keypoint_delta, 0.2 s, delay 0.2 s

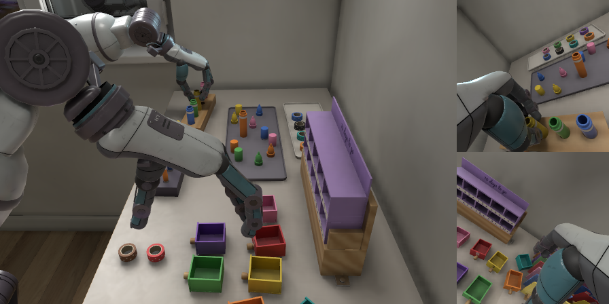R -60 326 345, 0 100 0, 100 0 -2, 119, tips 21 -14 152, 30 130 154, 6 130 155. L -121 469 1052, 2 100 3, -96 3 -28, 12, tips 22 -41 153, 33 -73 154, 9 -74 155. Base. Camera 554, -2 55 84, 100 4 0

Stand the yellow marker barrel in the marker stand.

R500500500 L499510499497500500506499503t500501500i500499500m500499500 B500500500
